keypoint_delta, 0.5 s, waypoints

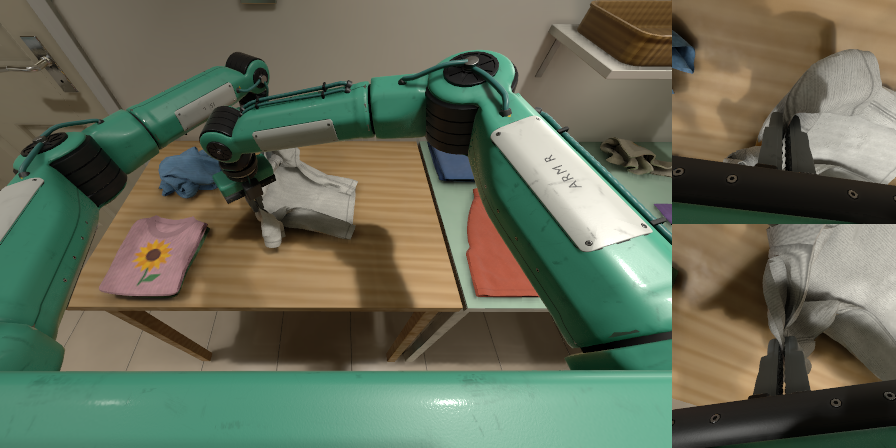R -186 490 424, 0 99 10, 82 -6 57, 4. L -193 489 614, 0 100 -4, 100 0 -1, 4. Base. Head 0 53. Camera 598, 0 80 60, 100 0 0

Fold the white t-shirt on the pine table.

R497491491502499492500501476 L498494501506500506497500506 B500500500 E499500
